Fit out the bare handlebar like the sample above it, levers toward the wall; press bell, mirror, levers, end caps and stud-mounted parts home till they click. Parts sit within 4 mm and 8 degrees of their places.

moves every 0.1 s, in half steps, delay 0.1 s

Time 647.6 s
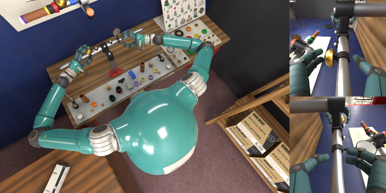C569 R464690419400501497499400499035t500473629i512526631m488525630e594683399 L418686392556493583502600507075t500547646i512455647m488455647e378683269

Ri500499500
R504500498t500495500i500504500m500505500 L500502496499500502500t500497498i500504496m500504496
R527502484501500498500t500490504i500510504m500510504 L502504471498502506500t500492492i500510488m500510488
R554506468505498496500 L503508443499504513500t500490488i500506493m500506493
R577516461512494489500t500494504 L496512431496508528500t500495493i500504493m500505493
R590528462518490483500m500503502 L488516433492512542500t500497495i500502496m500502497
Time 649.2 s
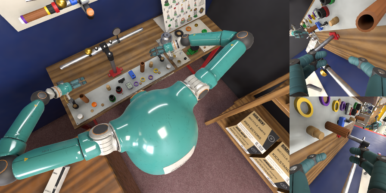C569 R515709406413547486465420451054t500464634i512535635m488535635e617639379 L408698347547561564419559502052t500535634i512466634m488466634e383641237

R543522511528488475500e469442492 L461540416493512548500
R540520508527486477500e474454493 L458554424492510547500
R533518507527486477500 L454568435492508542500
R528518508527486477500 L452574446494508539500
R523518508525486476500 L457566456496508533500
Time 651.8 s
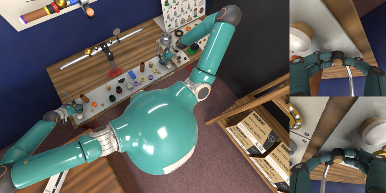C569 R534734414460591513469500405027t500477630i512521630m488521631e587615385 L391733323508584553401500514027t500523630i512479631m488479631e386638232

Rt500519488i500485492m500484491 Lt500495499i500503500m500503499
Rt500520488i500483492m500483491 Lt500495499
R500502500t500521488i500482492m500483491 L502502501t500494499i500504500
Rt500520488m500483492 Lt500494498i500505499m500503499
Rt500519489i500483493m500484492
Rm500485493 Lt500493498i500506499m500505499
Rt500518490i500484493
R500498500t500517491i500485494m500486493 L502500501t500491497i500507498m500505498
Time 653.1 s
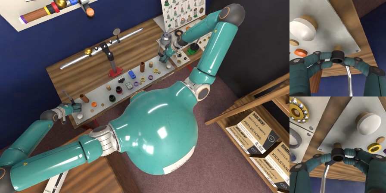C569 R533726415457590510467495406025t500478629i512521630m488520630e588611381 L391726323510584554401503513025t500522629i512479631m488481630e389634231

R471460538461518528500 L497470508507488467500t500488494i500511495m500509496
R472464537460518529500t500513494i500489495m500489495 L497474505507488467500
R470464536460518529500t500514493i500488495m500488494 L498474506507486467500i500512495
R472464537460518529500 L499474509506486468500t500487493m500510495
R472464537460520529500t500513493 L495474511506486468500i500512494m500511495
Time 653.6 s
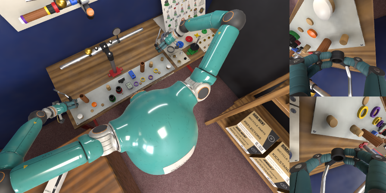C569 R525715425436576488459453422025t500478629i512521630m488520631e595621385 L391718325527575560405532503025t500521629i512479631m488480630e390633229

R470464536460520529500 L493476515507488467500t500486493i500513494
R469466535461518528500 L492476516507488467500
R469466535461518528500 L490476520507486467500
R470466536460518529500 L488476523505486465500
R471468534460518529500 L488476526506488468500t500487493i500512494
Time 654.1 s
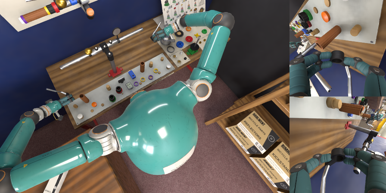C569 R516704434416549478465419453025t500478629i512521631m488520631e589630393 L389711329540561568420559494025t500521629i512479631m488480630e389635230

R470468533461520528500 L486476526506488468500m500510495
R470466533461520528500 L485476528507486467500
R470466533462518530500 L482476531507486467500t500488494
R471470531464518527500 L480478535506488468500
R474474526469516523500 L480478539506488468500
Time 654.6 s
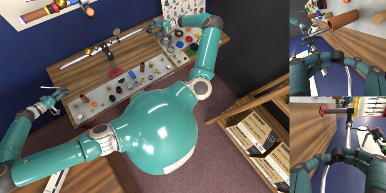C569 R507694444403516481485401492025t500478629i512521631m488520631e582639398 L385704337548543577443582489025t500521629i512479631m488480630e385640234

R486484515483508513500 L479476541506486468500
R497496505495502504500 L476476542506486468500
L474476545507486467500
L475478548505486465500
L473478549506486468500e484524533
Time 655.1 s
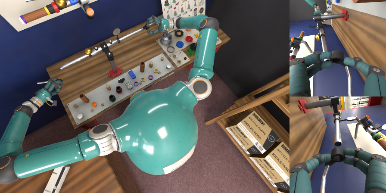C569 R504691448401503487495400508025t500478629i512521631m488520631e580642399 L379697349548524584473596489025t500521629i512479631m488480630e381648240

L472476551506486468500e486520536
L475478548505488470500e490520531
L477482540504490474500e492522523
L486488522502492485500
L496496507
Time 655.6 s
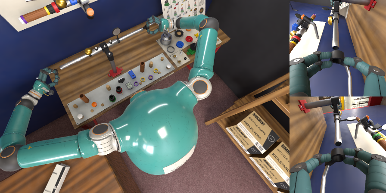C569 R504691448401504487495400508025t500478629i512521631m488520631e580642399 L372690362543506590502600492025t500521629i512479631m488480630e377654249

hold
L500502500502500501500
hold
L500500500
hold
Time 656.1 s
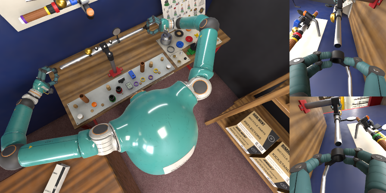C569 R504691447401504487495400508025t500478629i512521631m488520631e581642399 L371690363542505591505600493025t500521629i512479631m488480630e377655249

hold
L515500507500500496500
L526500514503500492500
L528500515502500494500
L522498514
L523498512
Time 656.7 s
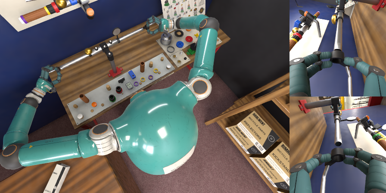C569 R504691447401504487495400508025t500478629i512521631m488520631e581642399 L376690366542502591509599494025t500521629i512479631m488480630e377656250

L524500515
L529500518
L529498518
L520498510
hold
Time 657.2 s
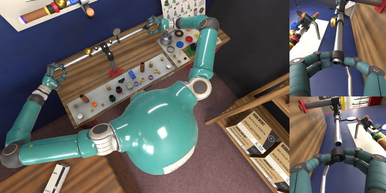C569 R504691447401504487495400508025t500478629i512521631m488520631e581642399 L382690370542502591509599493025t500521629i512479631m488480630e377657251

hold
hold
L527500517
L556500535
Rt500512494i500488494m500489494 L571500545502500501500
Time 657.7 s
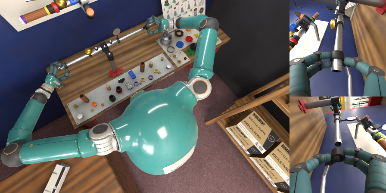C569 R504691447401504487495400507025t500478629i512521631m488520631e581642399 L387690373542502591509599494025t500521629i512479631m488480630e377657252

L571500545507500504500
L552500533517500511500
L534500521527500517500
L524500515532500520500e502550515
L522500514532500520500e504550517
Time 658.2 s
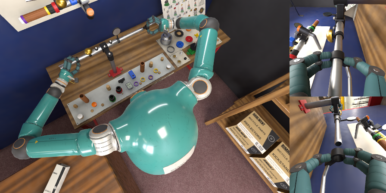C569 R504691447401504487495400508025t500478629i512521630m488520630e581642399 L402689382542492590499600509025t500521629i512479631m488480630e376668258

L522500514532500520500e507552519
L522500514532500520500e508552521
L522500514532500520500e508548524
L524500515532500520500e512548526
L522498514532498520500e512544529
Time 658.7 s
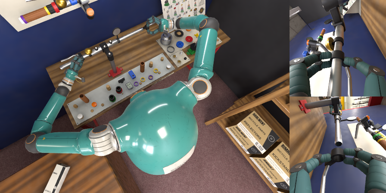C569 R504691447401504487495400508025t500478629i512521630m488520630e580643399 L408689386546474585481590538025t500521629i512479631m488480630e377681263

L524500515530498519500
L532500520522500514500
L539498525512500507500
L539498525505500503500
L540500523
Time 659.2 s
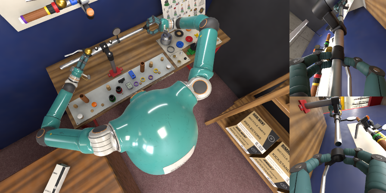C569 R504691447401504487495400507025t500478629i512521630m488520630e581642399 L414689390548462579470578555025t500521629i512479630m488480630e381691271

L540500523t500484492i500514494m500513494
Lt500481491i500518493m500516494
Lt500479489i500520491m500518492
R507502504
Li500521491m500519492
hold
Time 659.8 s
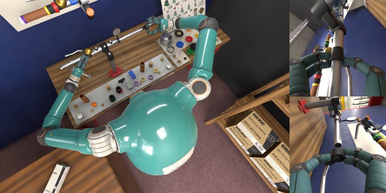C569 R503690447401504487495400507025t500478629i512521630m488520630e580642399 L415689391548462579470577556025t500521627i512478629m488479629e381693272

L534498517
L524498511
L512498503
L499498497
L493498493
L491498492
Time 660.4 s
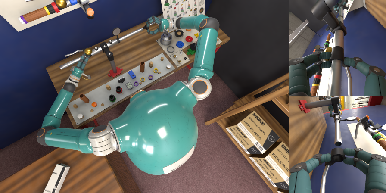C569 R504691448401504487495400508025t500478629i512521630m488520630e581642399 L415689390549463579470577556025t500521628i512478631m488480630e381692272

Lt500481489i500517491m500515492
Lt500483490i500515492m500513493
Lt500485492i500513493m500511494
L492498495t500486493i500512494m500510495
Lt500487493i500511494m500509495
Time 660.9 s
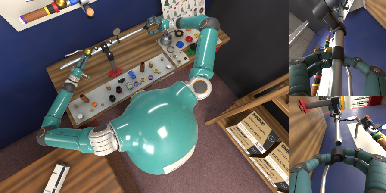C569 R504691448401504487495400508025t500478629i512521630m488520630e581642399 L414689390549463579470577556024t500522629i512479632m488481631e381692271

L492498495t500491496i500508496m500506497
L497498498t500497499i500503499m500502499
L500498500t500501500i500499500m500499500
Lt500502500i500498500m500498500
Lt500503499i500496500m500496500
L500500500t500504500i500495500m500495500
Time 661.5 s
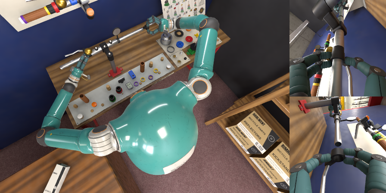C569 R504691447401504487495400508025t500478629i512521630m488520630e580642399 L414689390549463579470577556028t500524630i512478632m488480631e381692271

Lt500510500i500491499m500490500
Lt500508500i500493499
Lt500505500
R503496502
R522478509505504496500 Lt500499500
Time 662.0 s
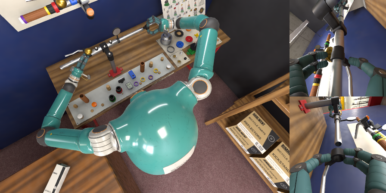C569 R504691447401504487495400508025t500478629i512521630m488520630e581642399 L414689390549463579470577556046t500533630i512470631m488470631e381692271

R545456519511508493500
R564440526515510491500
R574436528516512489500
R582438528515514491500
R584444525511514493500
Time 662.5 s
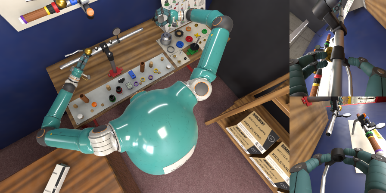C569 R519677454401512497488401497025t500478629i512521630m488520630e592635393 L414689390549463579470577555045t500532630i512469631m488469631e381692271

R575454519510514495500
R558466513508510495500
R533480507504506498500
hold
hold
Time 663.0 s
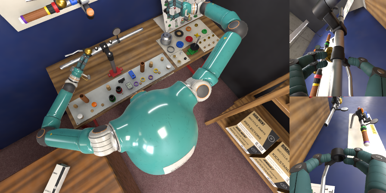C569 R534668458402516507483402491025t500478629i512521630m488520630e606633385 L414689390549463579470577555045t500532630i512469631m488469631e381692271

hold
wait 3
R503498499
R509498501499502502500
R515496502
R519494503499504502500e508500495
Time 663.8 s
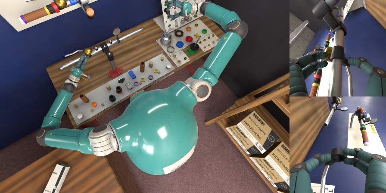C569 R535668458401516507484402492025t500478629i512521630m488520630e607634385 L414689390549463579470578555045t500532630i512469631m488469631e381692271

R524494503499506502500e510496492
R527496503499506502500
R531498503499506502500
R533502504496506502500e517510487
R533504504496506502500e516508489
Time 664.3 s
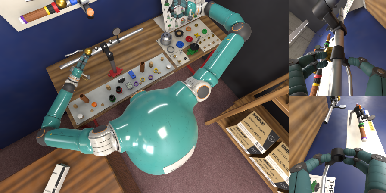C569 R542667459402514512485401494025t500478629i512521630m488520630e611635382 L414689390549463579470578555045t500532630i512469631m488469631e381692271

R529508502498506503500e514508490
R525510502498506503500e511508490
R516506501499504502500e517516492
R507504500e524530492
R504508500499502502500e525536494
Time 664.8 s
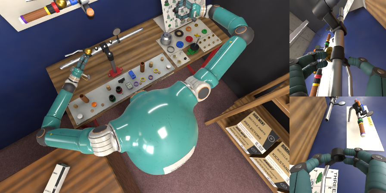C569 R549669460402512517487401497025t500478629i512521630m488520630e615637380 L414689390549463579470578555045t500532630i512469631m488469631e381691271

R504524500498502503500e518536497
R500534500495502504500e513538501
R489538498495500504500e510538504
R478536498497496505500e501540513
R465534495498494503500t500513494i500487493m500489495e498540515
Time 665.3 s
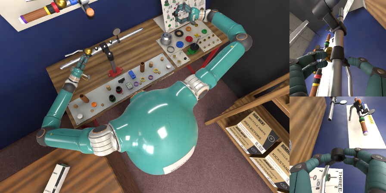C569 R549676460402510518490400500025t500478629i512521630m488520630e620648379 L414689390549463579470578555045t500532630i512469631m488469631e381692271

R457534494496492502500e494540517
R449530491496492502500e487534520 Le500498500
R442526491498490503500e482530524 Le498498499
R436526488496488502500e478532527
R434520484496488502500e477524526
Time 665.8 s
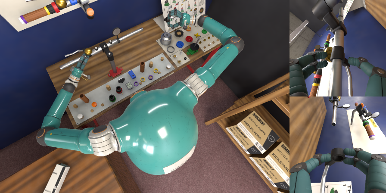C569 R536685457401507510494400503025t500478629i512521630m488520630e617658384 L414689390549463579470578555045t500532630i512469631m488469631e381691271

R432518483498488503500e474524526
R434508482498486503500e472520525
R436518481494486501500e471520524
R441506481499488502500e474512522
R445504482499488502500e473510521
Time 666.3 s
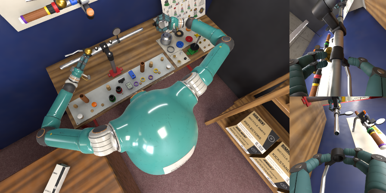C569 R518689452400504497496400506025t500478629i512521630m488520630e610665391 L414689390549463579470578555045t500532630i512469631m488469631e381691271

R452508482497490501500e476512520
R459494486499492502500e479502515
R468506487498492499500
R478498491500494500500
R487502494
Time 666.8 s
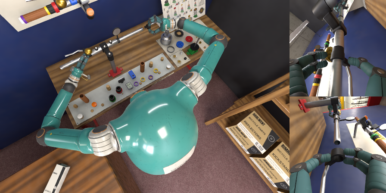C569 R506690448401503487497400506025t500478629i512521630m488520630e603667396 L414688390549463579470577556045t500532630i512469631m488469631e381691271

hold
R498498499
hold
hold
R488500493
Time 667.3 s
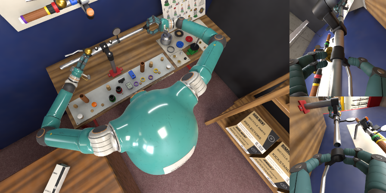C569 R504690447401503486496400507025t500478629i512521630m488520630e603667396 L414689390549463579470578555045t500532630i512469631m488469631e381691271

R476500482
R474500481
R478500486498500499500
R478500486
R476500482
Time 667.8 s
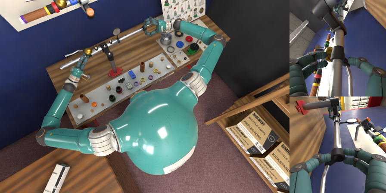C569 R499690444401503486496400507025t500478629i512521630m488520630e602668396 L414689390549463579470578555045t500532630i512469631m488469631e381691271

R473500483
R473500483
R481500488
hold
hold
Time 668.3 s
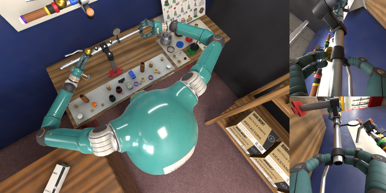C569 R492690440401503486496400507025t500478629i512521630m488520630e601668397 L414689390549463579470578555045t500532630i512469631m488469631e381691271

hold
R474498481
R445498463
R429500455503498502500
R429500455507500504500
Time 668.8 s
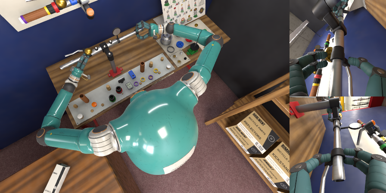C569 R484690435401503486496400507025t500478629i512521630m488520630e600669398 L414689390549463579470578555045t500532630i512469631m488469631e381691271

R446500466517500511500
R466498479527500517500
R478500486532502520500
R480500487532502520500
R478498486532500520500
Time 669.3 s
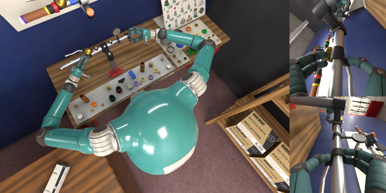C569 R473690427401493486509401486025t500478629i512521630m488519630e595680399 L414689390549463579470578555045t500532630i512469631m488469631e381691271

R476498485532500520500
R476498485532500520500e475542498
R476498485532500520500
R476498485532500520500
R476498485530500519500
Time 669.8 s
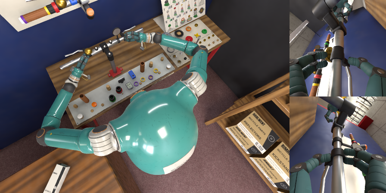C569 R467690423404479481527414458025t500478629i512521630m488519630e588692398 L414689390549463579470578555045t500532630i512469631m488469631e381691271

R468498480521500516500
R459496474512500510500
R459496474
R463496476t500514493i500488495
R466494476t500517491i500485494m500486493
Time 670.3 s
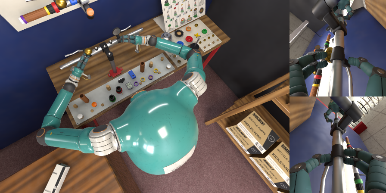C569 R460690419406472479535424446025t500478628i512521629m488519630e581700397 L415688390549463579470577555045t500532630i512469631m488470630e381691271

Rt500520490i500482493m500483492
Rt500521491i500481493
Rt500521491m500482492
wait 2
R482496487 Lm500500501
R494496494
R504496500
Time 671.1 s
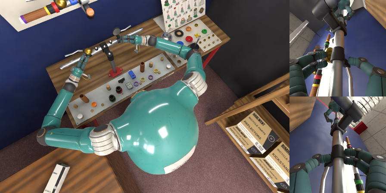C569 R460690419406473478535424446025t500478626i512521629m488520629e580700397 L415689390549463579470578555045t500532630i512469631m488469630e381691271

R513494506500500500500
R510494506
R508496505t500519490i500484491m500485492
Rt500517491i500486492m500487493
Rt500515492i500488493m500489494
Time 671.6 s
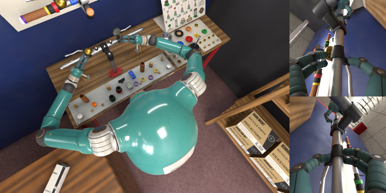C569 R461690419406473478535424446025t500478629i512520631m488519630e581700397 L414689390549463579470578555045t500532630i512469631m488469631e381691271

Rt500514493i500489493m500490495
Rt500513494i500490494m500491496
Rt500510496i500493496m500493497
R505498503t500503499i500497499m500498499
R502498501t500499500i500501500m500501500
Rt500498499i500503500m500502499
R500498500t500497499i500504500m500503499
